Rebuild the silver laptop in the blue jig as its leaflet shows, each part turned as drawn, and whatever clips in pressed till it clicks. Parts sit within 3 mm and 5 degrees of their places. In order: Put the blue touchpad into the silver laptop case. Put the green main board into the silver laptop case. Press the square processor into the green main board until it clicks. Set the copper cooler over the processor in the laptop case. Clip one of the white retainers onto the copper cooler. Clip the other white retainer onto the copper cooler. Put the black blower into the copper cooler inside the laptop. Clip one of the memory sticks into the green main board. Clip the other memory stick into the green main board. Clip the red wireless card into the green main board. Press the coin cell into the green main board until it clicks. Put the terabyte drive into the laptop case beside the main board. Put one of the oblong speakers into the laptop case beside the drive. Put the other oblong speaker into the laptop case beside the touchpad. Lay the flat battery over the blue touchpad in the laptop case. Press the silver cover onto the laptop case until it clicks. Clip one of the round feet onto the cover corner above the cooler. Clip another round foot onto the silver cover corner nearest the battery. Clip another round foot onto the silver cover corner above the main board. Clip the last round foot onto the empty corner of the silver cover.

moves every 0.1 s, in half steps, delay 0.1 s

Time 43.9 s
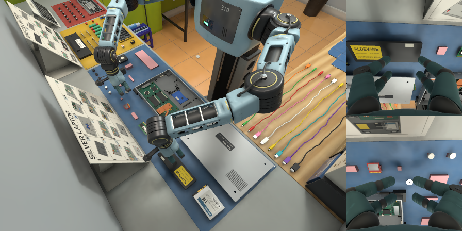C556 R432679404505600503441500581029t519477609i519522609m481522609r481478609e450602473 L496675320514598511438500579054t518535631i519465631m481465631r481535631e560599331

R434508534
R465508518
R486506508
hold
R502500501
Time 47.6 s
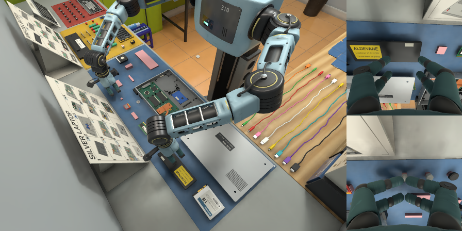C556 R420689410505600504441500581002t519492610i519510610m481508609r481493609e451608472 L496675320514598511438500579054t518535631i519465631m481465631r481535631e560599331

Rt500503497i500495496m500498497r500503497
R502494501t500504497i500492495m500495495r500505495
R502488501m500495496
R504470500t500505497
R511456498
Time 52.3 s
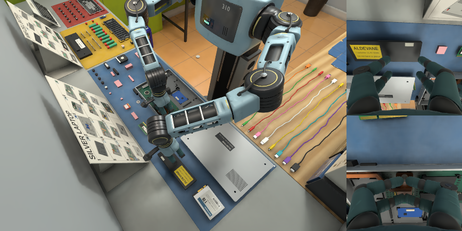C556 R485686377505600503441500581003t519492608i519510608m481506607r481495607e463607445 L496675320514598511438500579054t518535631i519465631m481465631r481535631e560599331

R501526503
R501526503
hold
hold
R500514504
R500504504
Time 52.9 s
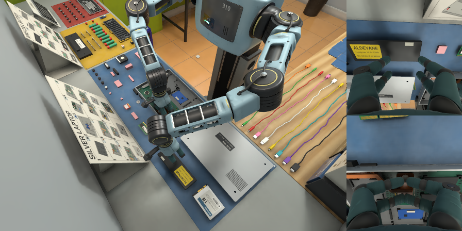C556 R486686377504600503441500581003t519492607i519511606m481506607r481495607e463607445 L496675320514598511438500579054t518535631i519465631m481465631r481535631e559599331

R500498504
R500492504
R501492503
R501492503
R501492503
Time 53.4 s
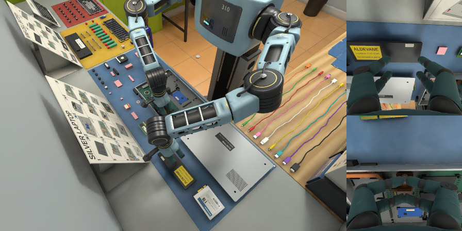C556 R485685377505600504441500581003t519492609i519510609m481506607r481495607e462607445 L496675320514598511438500579054t518535631i519465631m481465631r481535631e560599331

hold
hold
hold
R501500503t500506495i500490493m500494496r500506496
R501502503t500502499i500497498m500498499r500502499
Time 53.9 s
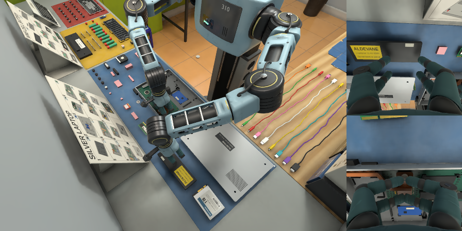C556 R486684377506600504441500581002t519492609i519510609m481506607r481495607e462606445 L496675320514598511438500579054t518535631i519465631m481465631r481535631e560599331

Rt500499500i500501500m500501500r500499500
Rt500496500i500504500m500503500r500497500
R501498503t500494500i500506500m500505500r500495500
R501494503t500493500m500508500r500492500
R501492503m500507501r500493501
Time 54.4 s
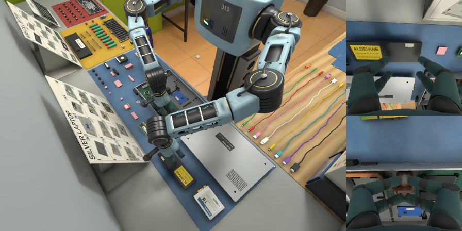C556 R485685377506600504441500581011t519487609i519514609m481509608r481491608e462606445 L496675320514598511438500579054t518535631i519465631m481465631r481535631e560599331

R501488503r500494501e499490497
R499482502m500503501r500497501
R494478506
R478474517
R453476529
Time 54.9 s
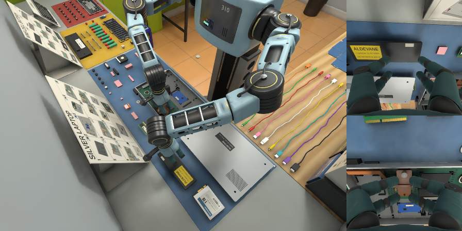C556 R485681377506600504441500581016t519484609i519516609m481516609r481485609e462604445 L496675320514598511438500579054t518535631i519465631m481465631r481535631e560599331

R420482549
R394490563
R377496574
R370500579
R367500579
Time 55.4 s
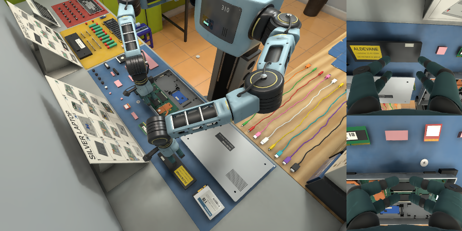C556 R465679389506600504441500581016t519484609i519516609m481516609r481484609e454601458 L496675320514598511438500579054t518535631i519465631m481465631r481535631e560599331

R366500581
R367498579
R369498580
R370498579
R373500578
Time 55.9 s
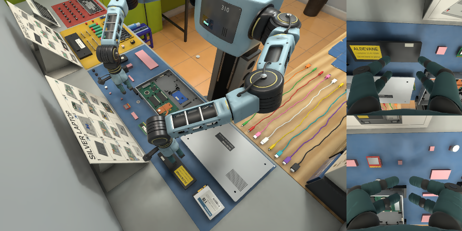C556 R435679406506600504441501581016t519484609i519516609m481516609r481484609e449601475 L496675320514598511438500579054t518535631i519465631m481465631r481535631e560599331

R387504566
R409508554501498503500
R441510536
R471510520
R490506508
